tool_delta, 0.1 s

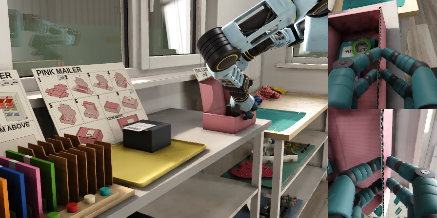R 231 137 1428, -64 63 44, -51 -78 37, 0, tips 18 -3 129, 19 11 132, -19 12 132, -19 -2 129. L 323 277 1341, 33 63 70, 80 21 -56, 0, tips 18 6 131, 19 -7 131, -19 -11 131, -19 5 130. Base. Camera 344, 0 19 98, 100 0 0

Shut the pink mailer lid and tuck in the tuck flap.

R500481508502500500500t500501499i500497499m500497499r500502499 L499500500500500500500t500498499i500504498m500506498r500497499 B500500500
